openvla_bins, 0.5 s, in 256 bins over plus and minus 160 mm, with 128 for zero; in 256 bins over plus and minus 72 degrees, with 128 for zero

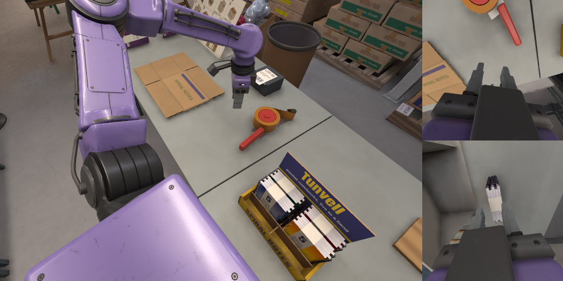R 708 435 271, -1 56 83, 76 -53 37, 37. L 89 -139 687, 0 57 82, -3 82 -57, 37. Base. Head 52 55. Camera 681, 0 -57 -82

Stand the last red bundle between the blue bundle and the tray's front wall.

132 131 129 128 128 128 99 128 128 128 128 128 128 99 128 128 128 128 128
